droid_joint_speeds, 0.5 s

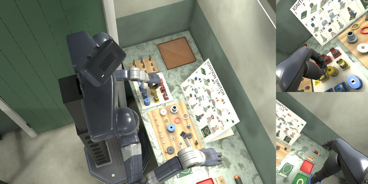R joints 92 80 -47 103 85 -97 5, 381 -446 445, 0 0 -100, 100 0 0, 96, tips 15 -12 123, 21 106 124, 4 106 125, -13 107 122, -28 104 102. L joints -6 -25 -13 122 -18 -61 19, 341 131 102, 3 1 -100, -100 1 -3, 1, tips 15 -38 124, 24 -54 125, 7 -54 125, -10 -43 56, -22 -42 51. Torso joints 708. Base. Camera 23 -690 1838, 11 42 -90, 96 -29 -2

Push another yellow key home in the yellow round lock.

[0.00, 0.00, 0.00, 0.00, 0.00, 0.00, 0.00, 0.00, 0.000, 0.000, 0.000, 0.000, 0.000, 0.000, 0.000, 0.000, 0.000, 0.000, 0.000, 0.000, 0.000, 0.000, 0.000, 0.00, -0.01, 0.01, -0.04, 0.00, 0.04, 0.00, 1.00, 0.000, 0.000, 0.000, 0.000, 0.000, 0.000, 0.000, 0.000, 0.000, 0.000, 0.000, 0.000, 0.000, 0.000, 0.000, 0.000, 0.000, 0.000, 0.000]
